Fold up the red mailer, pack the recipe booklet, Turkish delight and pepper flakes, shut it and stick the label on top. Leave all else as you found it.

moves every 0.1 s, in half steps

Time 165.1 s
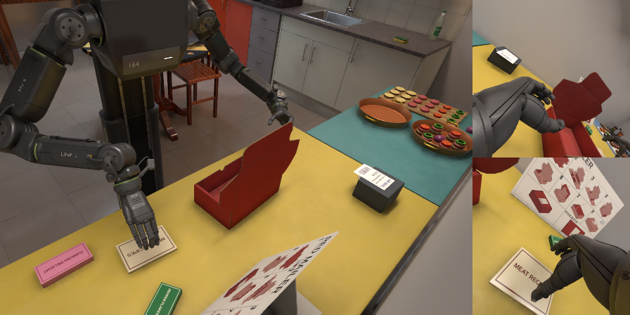C537 R460658376502600498560497420079t513494604i518585605m504585605r489586602l477585587e371615411 L552637482443507418418499557039t512487605i518435605m504434606r490434602l477432592e502616576

hold
hold
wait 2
Rt500497499i500504498m500502499
Rt500489495i500513494m500509496r500505498l499502499
Rt499481490i500519489m500514493r500514494l499508495
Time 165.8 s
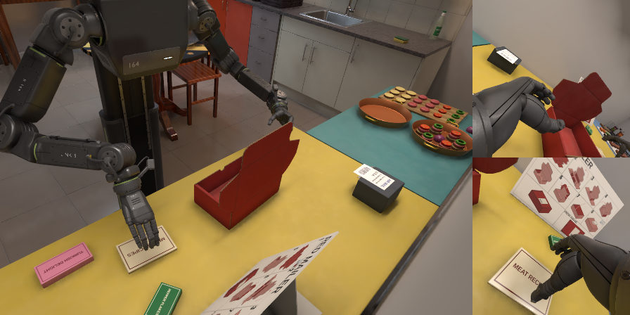C537 R460658376502600497560497420080t513491604i518589604m504588604r489587602l477585587e371615411 L552637482443507418418499557039t512487605i518435605m504434606r490434602l477432592e502616576

Rt498480487i500518488m500521488r500518491l498515489
Rt499485488i500514489m500515491r500518489l498516486
Rt501492493m500512492l499511490
Rt501496496i500504497r500508494
Rl499504495
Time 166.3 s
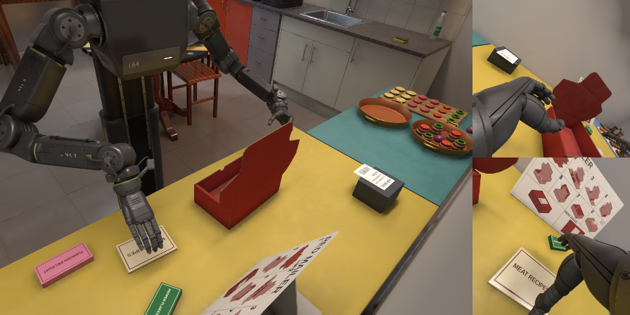C537 R460658376502600497560497420080t512469590i518610590m503610592r489609590l475603573e371615411 L552637482443507418418499557039t512487605i518435605m504434606r490434602l477432592e502616576

R498504502t500502502i500498502m500497503r500497503l501498502
R498532504500502500500t500504504i500495504m500495504r500495504
R496562506t500504504i500495504m500495504r500495504
R496580506t500504504i500496504m500496503
R496582506t500503502
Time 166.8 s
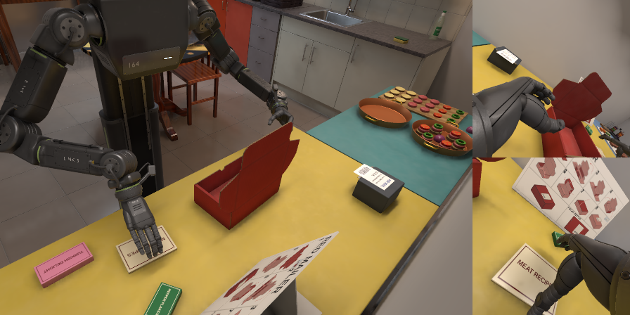C537 R460663376502600498559497419080t512472593i518605593m503606595r489605592l476601575e371617413 L552637482443507418418499557039t512487605i518435605m504434606r490434602l477432592e502616576

R498568504t500501500i500498500m500499500
R498552502t500511505i500492503m500496501
R498532502t500501500i500498500m500499500
Rt500507504i500496502m500497501
Rt501513506i500493504m500496502
